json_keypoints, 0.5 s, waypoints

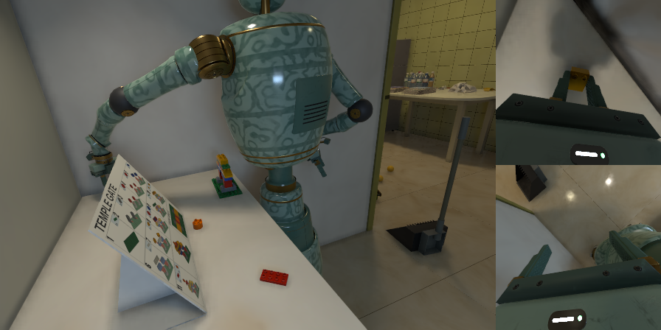R 26 -334 732, -34 -30 -89, -62 78 -3, 110. L 488 531 804, 0 1 -100, 21 -98 -1, 30. Base. Camera -647 671 1240, 73 -57 -37, -64 -77 -8
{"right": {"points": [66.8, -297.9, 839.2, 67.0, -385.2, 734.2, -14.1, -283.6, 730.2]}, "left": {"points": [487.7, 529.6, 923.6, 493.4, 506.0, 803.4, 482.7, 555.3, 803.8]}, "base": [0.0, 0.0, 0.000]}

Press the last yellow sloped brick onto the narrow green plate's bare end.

{"right": {"points": [66.7, -298.2, 839.2, 67.0, -385.4, 734.3, -14.1, -283.9, 730.2]}, "left": {"points": [439.4, 491.5, 975.7, 440.0, 471.5, 855.7, 439.4, 512.0, 855.7]}, "base": [0.1, -0.1, 0.000]}
